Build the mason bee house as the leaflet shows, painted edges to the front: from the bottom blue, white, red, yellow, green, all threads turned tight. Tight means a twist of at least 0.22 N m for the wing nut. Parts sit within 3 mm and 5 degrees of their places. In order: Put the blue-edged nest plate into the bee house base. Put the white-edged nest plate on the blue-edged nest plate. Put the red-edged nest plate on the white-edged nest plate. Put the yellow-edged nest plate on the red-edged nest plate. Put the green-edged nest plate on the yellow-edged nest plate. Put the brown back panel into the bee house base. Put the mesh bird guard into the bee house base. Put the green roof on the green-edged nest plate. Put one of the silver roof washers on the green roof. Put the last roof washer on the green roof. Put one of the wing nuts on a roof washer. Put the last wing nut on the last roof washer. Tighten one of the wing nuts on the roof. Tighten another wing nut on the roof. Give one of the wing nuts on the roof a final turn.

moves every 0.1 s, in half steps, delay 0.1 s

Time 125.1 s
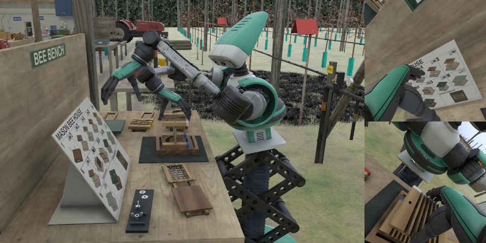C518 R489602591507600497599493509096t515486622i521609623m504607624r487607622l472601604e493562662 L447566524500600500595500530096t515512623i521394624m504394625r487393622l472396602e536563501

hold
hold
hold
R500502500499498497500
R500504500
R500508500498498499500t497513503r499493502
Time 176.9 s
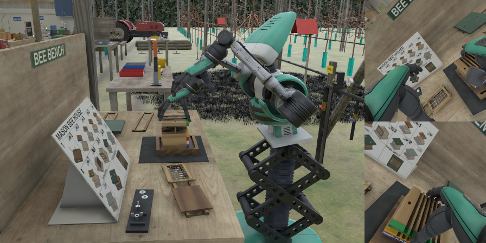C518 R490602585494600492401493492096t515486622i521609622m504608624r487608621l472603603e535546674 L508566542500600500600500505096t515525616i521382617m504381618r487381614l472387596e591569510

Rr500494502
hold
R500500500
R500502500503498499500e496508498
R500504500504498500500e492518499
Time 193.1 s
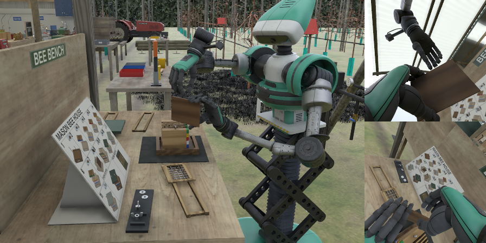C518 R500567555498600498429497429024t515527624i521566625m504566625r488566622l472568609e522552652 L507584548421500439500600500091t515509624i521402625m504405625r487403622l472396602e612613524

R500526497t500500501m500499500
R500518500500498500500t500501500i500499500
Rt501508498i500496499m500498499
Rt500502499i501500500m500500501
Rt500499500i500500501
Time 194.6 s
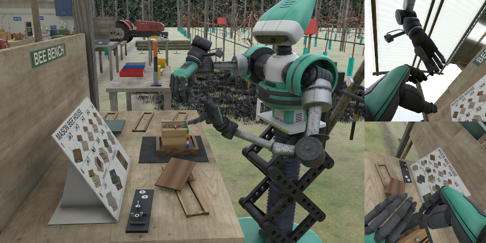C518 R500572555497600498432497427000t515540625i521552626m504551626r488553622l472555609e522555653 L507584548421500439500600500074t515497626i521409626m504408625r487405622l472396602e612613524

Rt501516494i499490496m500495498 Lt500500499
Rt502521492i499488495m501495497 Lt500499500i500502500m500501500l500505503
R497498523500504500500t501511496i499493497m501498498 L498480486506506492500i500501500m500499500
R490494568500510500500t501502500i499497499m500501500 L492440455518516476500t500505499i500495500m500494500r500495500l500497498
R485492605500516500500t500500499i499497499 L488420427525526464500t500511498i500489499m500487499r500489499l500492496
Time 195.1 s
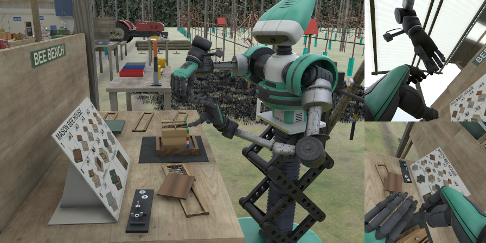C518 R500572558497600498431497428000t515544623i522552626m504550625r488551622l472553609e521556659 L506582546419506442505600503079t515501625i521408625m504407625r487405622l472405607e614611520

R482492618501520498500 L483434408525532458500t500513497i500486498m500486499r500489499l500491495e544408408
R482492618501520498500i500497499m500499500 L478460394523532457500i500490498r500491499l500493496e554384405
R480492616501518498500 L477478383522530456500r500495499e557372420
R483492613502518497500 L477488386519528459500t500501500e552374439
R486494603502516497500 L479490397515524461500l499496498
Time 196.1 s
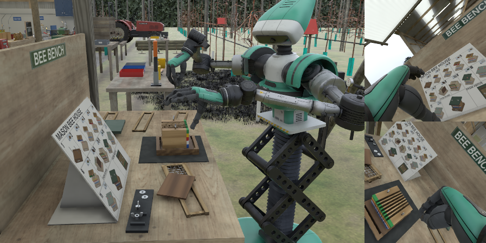C518 R491568612498600499412498452000t515542623i522551626m504549625r488551622l472553609e525559701 L496574498434575491574566513096t515514622i521392623m504392624r487391620l472393601e628566495

R486494593501516498500 L487568462505522461500
R483492606501518498500i499497499 L488600476502526456500
R485492607501516498500 L489612484498530453500
R486494596501514498500 L489614484496530454500
R488494574501512498500i500497499 L488612483496528454500
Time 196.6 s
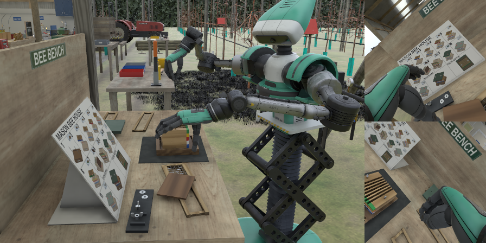C518 R487566638499600500406499465000t515542623i521551626m504549625r488551622l472553609e536559719 L493597490467594504594533495096t515514622i521392623m504392624r487391620l472393601e612571497

R490496548501508498500 L489604484496524456500
R496498522500504500500 L491584488496520466500
L496556489497514478500
L499526494499506489500
Rt501504500 L501506498
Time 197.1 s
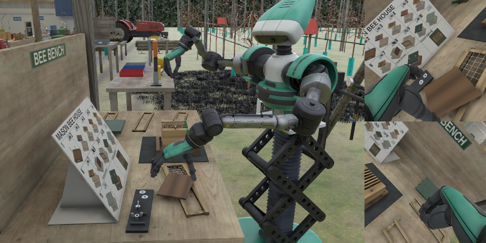C518 R486566647500600500405499470000t515542623i522551626m504549625r488551622l472553609e539559723 L492619487499600505597502476096t515514622i521392623m504392624r487391620l472393601e594574504

R502498501
hold
hold
Rt500502499
R498500499
hold
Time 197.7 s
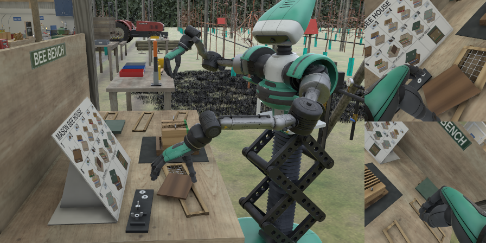C518 R486566647500600500405499470000t515542624i522552626m504550625r488551622l472553609e539559723 L492619487499600505597502476096t515514622i521392623m504392624r487391620l472393601e594574504

Rt500503499
R500500500
hold
L500500500
L502514501
L499532504498502499500
L499542504e496508505
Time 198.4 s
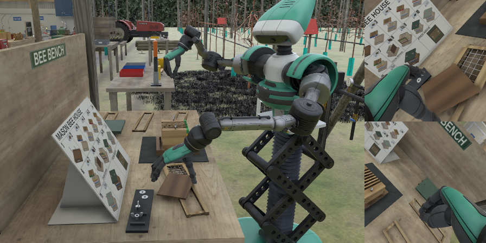C518 R486566647499600500405499470000t515542624i522552626m504550625r488551622l472553609e539559723 L493622487499600505597502476096t515514622i521392623m504392624r487391620l472393601e594575505

L499542504
Rt501504499 L500534503
L500526503
L500518500
Rt500503499 L500516500
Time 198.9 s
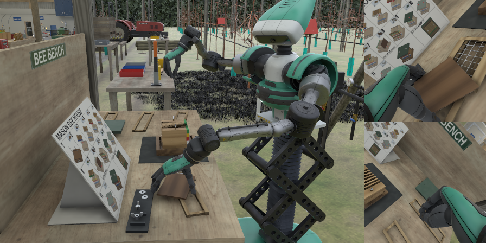C518 R486566647500600500405499470000t515542624i522552626m504550625r488551622l472553609e539559723 L492631488500600504597501475096t515514622i521392623m504392624r487391620l472393601e593577506

hold
hold
hold
L501506498
Lt501493503i500504502m500506501r500505501l500505503
Lt501488503i500510502m500511501r500511501l501510505
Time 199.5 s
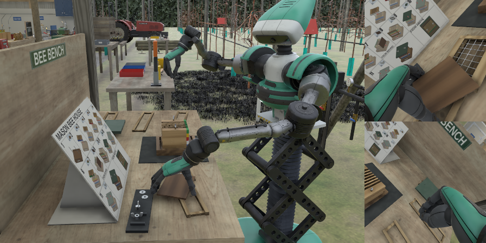C518 R486566647499600500405499470000t515542624i522552626m504550625r488551622l472553609e539559723 L492632488500600504597501475096t514515622i521393623m504393625r487392621l472394601e593577506

Lt501486503i500511502m500511501r500511501l501509505
Lt500486502m500505500r500506500
Lt500497502i500501500m501500500r500506500
Lt500491504i500505501m500502500r500502500l500503501
Lt500484505i500509502m500504500r500503501
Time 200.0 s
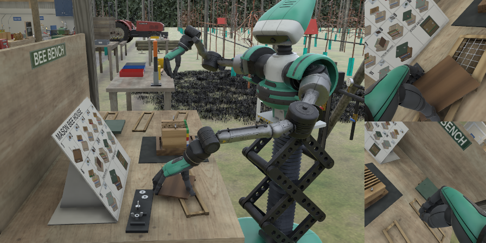C518 R486566647499600500405499470000t515542624i522552626m504550625r488551622l472553609e539559723 L492632488500600504597501475096t515512623i521401625m504401625r487403621l473404606e593577506

Lt500477505i500510502m500505500r500503501
Li500510502
Rt500502499 Lt500480504r500502500
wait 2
R469484461500506500500t500501499i500499499m500502500r500502500l500502500e462492455 L500486500t500481504r500503501
R439466422500512500500t500493500i501510501m500508500r499508500l500507501e428484406 L500464503502500501500
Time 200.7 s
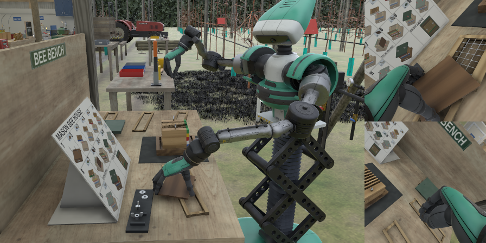C518 R485566647499600500404499470000t514542624i522551626m504550625r488551622l472553609e536558720 L493631488500600504597501475092t515509624i521401625m504402625r487402621l472405607e593577506

R429458399501512498500t500484501i501515501m500520503r500516501l500516500e424474383 L498438509504498508500
R437458395500512500500t500482501i499516501m500514500r500518500l500516500 L498420522504496518500
R457460393500514503500i499512499m500512499r500511499 L501420551507494536500
R474462386500514503500t501495500i499506499r500505499l501506500 L501428580511492551500e592502470
R489466380500514503500m500504500r500502500 L502438592513492558500e591500477
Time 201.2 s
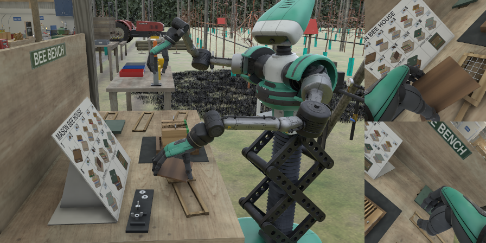C518 R469555619501600500402501482029t514524624i521569626m504568625r487570621l472571609e521550688 L491614496480598508596521479092t515509624i521401625m504402625r487402622l472405607e608575499

R496468381499514502500 L499442590513492558500
R503476396499512502500 L497452579511492551500
R506482414499510502500 L497462569508494542500
R509484423500508503500e516464427 L497464566506496538500e520542510
R520486425500508503500e520458435 L496462570507498541500e513592533
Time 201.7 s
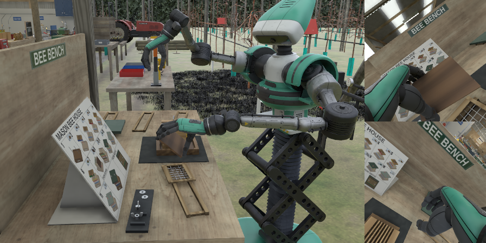C518 R469549592501600500400501493032t515524625i521571626m504571625r487571622l473572610e522540661 L489600517438577512577563489092t515508624i521401625m504402625r487402622l472405607e621579498

R537488423499510502500e523466434 L498462572507496543500e506630561
R548492421499510502500e526478431 L497458569506492548500t500483503i500511501m500505500r501502500e499646590
R561500421500510500500e531476438 L497456576505490552500
R564510431500510500500e529474449 L493452584504488556500
R544526456e516484477 L491450589503488561500
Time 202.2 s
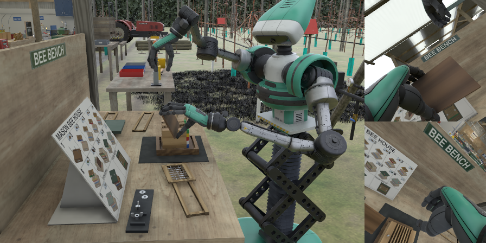C518 R481547571500600501400500502032t515524625i521571626m504571625r487571622l473572610e530532645 L487587538410542512542591496091t515509624i521402625m504403625r488402622l472405607e619615524

R519536482499504502500 L491452589503488558500
R504526498 L490462578502492547500
R499510502498500499500 L490470558500494536500
L497484530501498518500
L500494510501500506500
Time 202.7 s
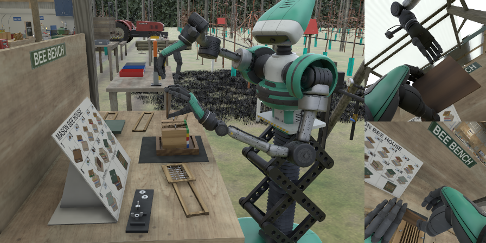C518 R485553567500600500400500504032t515524625i521571626m504571625r487571622l473572610e529533644 L484574557400500504500600500091t515509624i521402625m504403625r488402622l472405607e611626552

hold
hold
R501516498504500505500t500504500i500496500m500497500r500496500l500498500 L500500500
R502532497507500511500t500506500i500494500m500495500r500495500l500496500
R502538497505500509500m500495500r500495500
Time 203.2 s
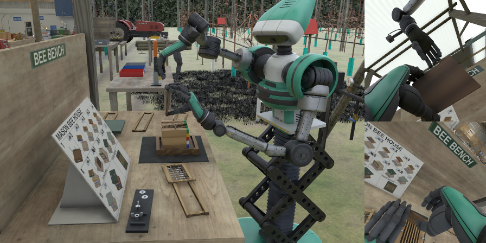C518 R485555566497600502400497504028t515525625i521569626m504569625r487569622l473571610e529534644 L485574557400500504500600500091t515509624i521402625m504403625r488402622l472405607e611626551

R501534498502500507500t500504499i500497499m500499500r500497500l500496500
R500530500502500504500t501511497i500494498m500497499 Lt500484503i499510502m500504501r499503500
R499522502t499500500i500499500m500499500
R499512502t499497501i500501501
hold
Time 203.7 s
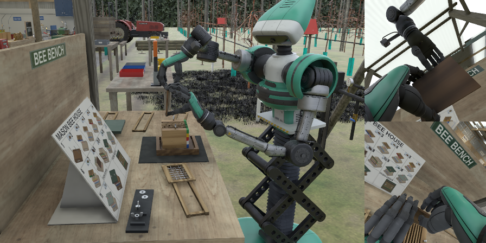C518 R485563566493600504400493504015t515533623i521562625m504565625r487565622l473567610e527537646 L485574557400500504500600500091t515509624i521402625m504403626r487403621l472405607e611626551

hold
hold
Lr501504501
Rt500503500i500496500m500497500r500497500l500496500
R499498502t500505500i500494500m500495500r500495500l500494500
R497498500t500505500i500494500m500495500r500495500l500494500 Lr500502500
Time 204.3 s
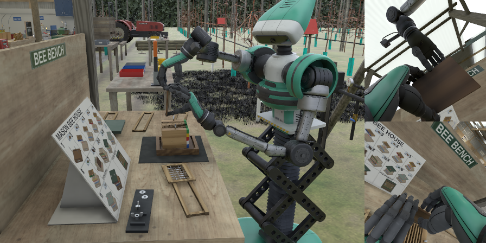C518 R485563566493600504400493504017t515531625i521562626m504563625r487563622l473565610e527537646 L485574557400500504500600500091t515509624i521402625m504403626r488403622l472405607e611626551

Rt500505500i500494500m500495500r500494500l500494499
R500498500t500505500i500494500m500495500r500494500l500494499
Rt500505500i500493500m500495500r500494500l500494500
Rt500505500i500498499m500495500r500494500
Rt500500499i500499499m500494500r500498500l500497500
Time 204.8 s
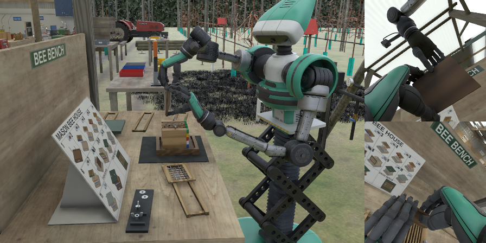C518 R485563566493600504400493504003t515537625i522555627m504556626r487555622l472555609e527537645 L485574557400500504500600500091t515509624i521402625m504403626r487403622l472405607e611626551

Rt501505498i499494498m500499499r500498499l500495500
Rt501513495i499492497m500500498r500498499
Rt502525490i499488495m501498497r501497499
Rt504535483i498482492m501493496r501496498
Rt505538481i498480491m501492497r501495498
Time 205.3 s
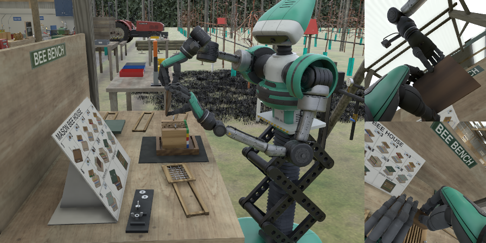C518 R485563566493600504400493504001t515537624i521552626m504553624r487553622l472550609e527537645 L485574557400500504500600500091t515509624i521402625m504403626r487403622l472405607e611626551

Ri497480490
Rm500492496
Rt504536481i497478489
Lt500488503i500508502m500503500l500501501
Lt500496501i500503501m500501500r500501500l500500501
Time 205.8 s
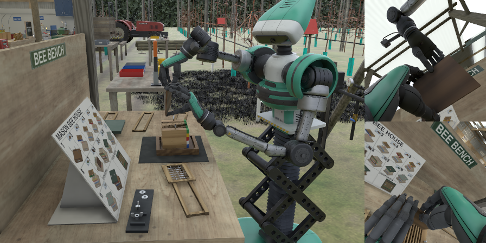C518 R485563566493600504400493504000t515538624i521553626m504553624r487552622l472550609e527537646 L484574557400500504500600500091t515509624i520402625m504403626r487403622l472405607e611626551

Lt500501500i500499500m500499500r500499500l500499500
Li500499500m500498500r500498500
Lt500501500i500498500m500498500r500497500l500497499
Lt500501500i500498500m500498500r500497500l500497498
Lt500505498i500494498m500493499r500493500l500494497
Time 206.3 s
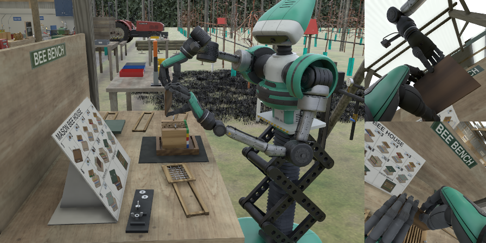C518 R485563566493600504400493504000t515539624i521554626m504553624r488552622l472550609e527537646 L485574557400500504500600500096t515511623i521399626m504401626r487400622l472404607e611626551

Lt500510495i500490495m500488496r500487497l500492496
Lt500507497i500491496l499486492
Lt500503498m500493497
L508500499t500499500
L548504494501500496500
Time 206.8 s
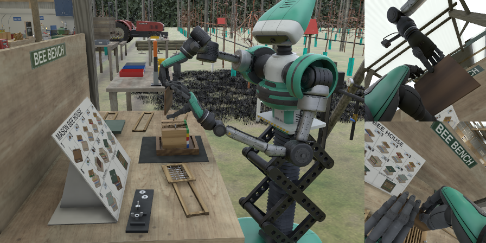C518 R485563566493600504400493504000t516539624i521554626m504553624r488552622l472550609e527537645 L485574557400500504500600500096t515519620i521389621m504388622r487387619l472391599e612626551

L582510485500498487500
L563528468499494469500
R499500504 L524544450501492450500
R478514528502492497500 L498554440501490440500
R457528555505482494500e475510559 L491556440501490437500
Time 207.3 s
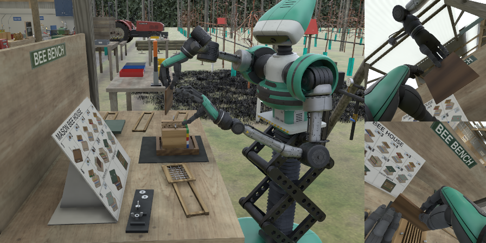C518 R484563567493600504400493503000t516539624i521554626m504553624r488552622l472550609e526538648 L497583549404528500528596501096t515518620i521389621m504387622r487387619l472390598e627626546

R449532569506478492500t503534482r501495498 L490556441502490438500
R453534570507478491500 L491556443503488437500
R463544560508482493500 L493558441506488436500
R474550546505486496500 L491556440505490438500
R490552525502492497500 L489560439508490438500
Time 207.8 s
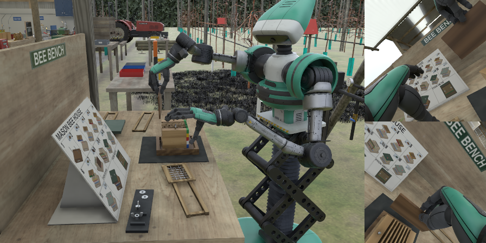C518 R473574584498600510401500485000t516539624i521554626m504553624r488551622l472550609e521545665 L495600532435576494576565509096t515518620i521389621m504387622r487387619l472390598e617619532

R504546511 L489560439508488438500
R508526503 L491560437509488439500
R504506501 L491558440511490440500
L491548450511492450500
L493536464505494464500
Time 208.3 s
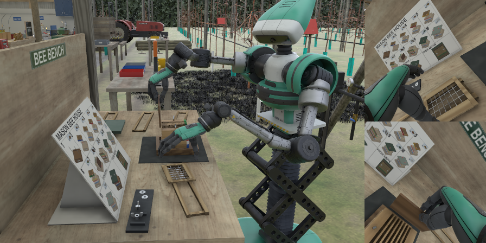C518 R473582587499599510402501483000t516539624i521554626m504553624r488551622l472550609e520548668 L494617516487599498597513520096t515518620i521389621m504387622r487387619l472390598e599608524

L498520480502496481500
hold
L502500501500500500500
hold
hold
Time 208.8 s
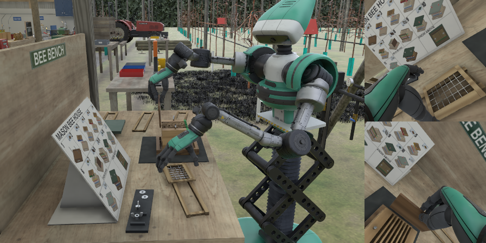C518 R473582587499599510402501483000t516539624i521554626m504553624r488551622l472550609e520548668 L494621512500600500597500523096t515518620i521389621m504387622r487387619l472390598e596606524

hold
R499500504499496504500
R498504509498494509500
R498528509499496507500
R500556503e497520510
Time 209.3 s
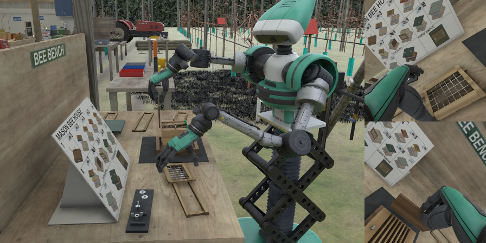C518 R473584588495599510402497480000t516539624i521554626m504553624r488551622l472550609e520549671 L494621512499600500597501523096t515518620i521389621m504387622r487387619l472390598e596606524

R501574498e498526506
R501578498e498532506
R500562500e499526504
R502544501
R500524500
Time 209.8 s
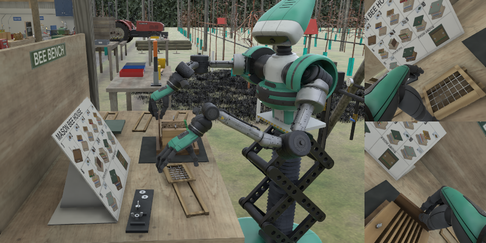C518 R473602588495599510402497480000t516539624i521554626m504553624r488551622l472550609e519556672 L494621512499600500597501523096t515518620i521389621m504387622r487387619l472390598e596606524

R500518500
R500512500
R500508500
R502504501500500497500
R502502501501500496500
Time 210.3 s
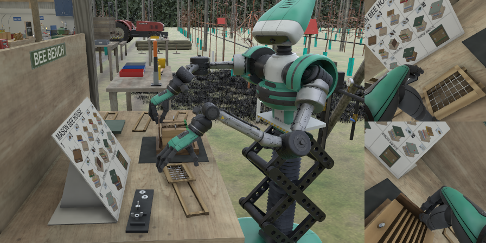C518 R473605588495599510402497480000t516539624i521554626m504553624r488552622l472550609e519558672 L494621512499600500597501523096t515518620i521389621m504387622r487387619l472390598e596606524

R503502500501500496500 L500498500
R501502498501500496500t502534483r501495497
R501502498501500493500
R501502498
R505504494500500500500
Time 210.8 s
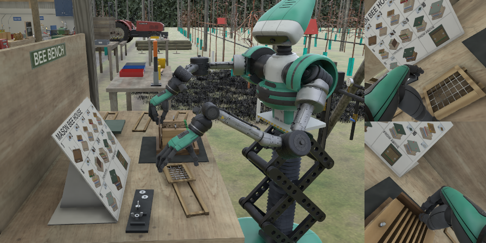C518 R473605588500600510402502480000t516539624i521554626m504553624r488551621l472550609e519558671 L494621512499600500597501523096t515518620i521389621m504387622r487387619l472390598e595606524

R506504489499500507500
R506502489498500509500m501492495r500497498
R503500492497500508500
R501502498495500504500
R500502503494500501500
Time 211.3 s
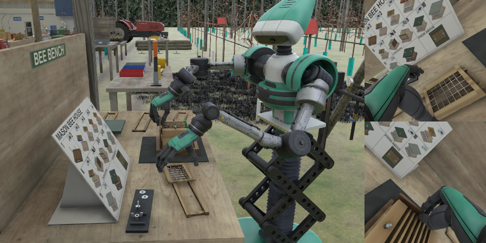C518 R474606586495600507402496480000t515539624i521554626m505553624r488551620l472550609e519559671 L494621512499600500597501523096t515518620i521389621m504387622r487387619l472390598e595606524

R499502504496500499500
R499502502
hold
hold
R499476502r500498499
R499450502
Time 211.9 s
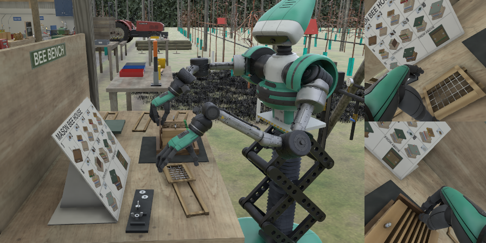C518 R474606586495600506402496480000t515539624i521554626m505553624r488551620l472550609e519559672 L494621512499600500597501523096t515518620i521389621m504387622r487387619l472390598e595606524

R498436503502500501500e500466500
R498438506504500501500
R497438508504500501500
R498442506503500500500
R496450505503500500500
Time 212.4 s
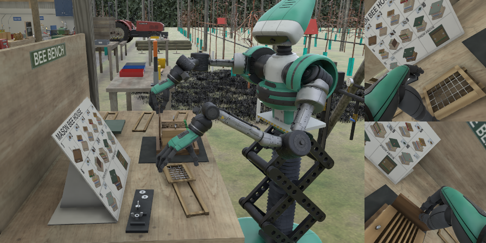C518 R473590587494600508402496480000t515539624i521554626m505553624r487552621l472550609e520551672 L494621512499600500597501523096t515518620i521389621m504387622r487387619l472390598e595606524

R498460503503500500500
R499476502
hold
hold
R502500501
R503504502
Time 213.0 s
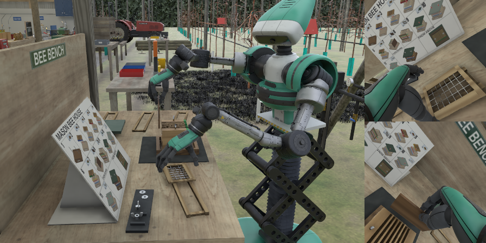C518 R473583588495599509402497480000t515539624i521554626m505553624r487552621l472550609e520549671 L494621512499600500597501523096t515518620i521389621m504387622r487387619l472390598e595606524

R502526501
R500552500
R500570500e499524507
R500572500
R502558501
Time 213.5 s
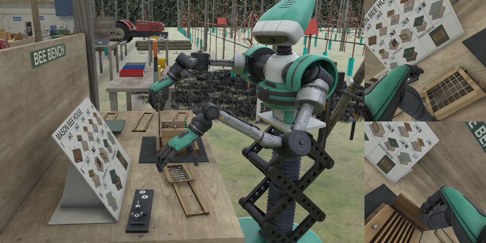C518 R473595588495599509402497480000t515539624i521554626m505553624r487552621l472550609e519554672 L494621512499600500597501523096t515518620i521389621m504387622r487387619l472390598e596606524

R502544501
R500526500
R500516500
R501508498
R501506498
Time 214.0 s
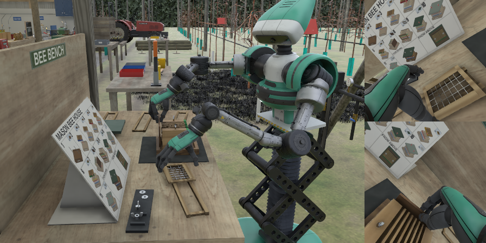C518 R473604588495599509402497480000t515539624i521554626m505553624r487552621l472550609e519558672 L494621512499600500597501523096t515518620i521389621m504387622r487387619l472390598e596606524

R502504501500500497500
R502504501499500494500
R500502500501500493500
R501502498502500494500
R503502500502500494500
